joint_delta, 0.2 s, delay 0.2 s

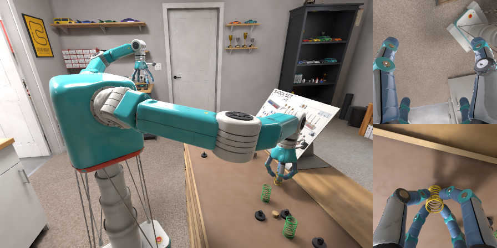R joints 46 76 -50 74 -93 83 -19, 467 -557 908, -1 0 -100, -90 -43 1, 23, tips 0 -18 123, 18 0 122, 0 18 123, -18 0 122. L joints 96 86 -65 114 -63 103 -37, 368 329 1179, -1 0 -100, 0 -100 0, 126, tips 0 73 123, 73 0 123, 0 -73 123, -73 0 123. Torso joints 471. Base. Camera -101 -763 1327, 55 74 -37, 79 -61 -4

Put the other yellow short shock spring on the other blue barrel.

R516514506511508523505483t500509496i487500494m500487495r512500495 L500501500500500500500500 B500500500
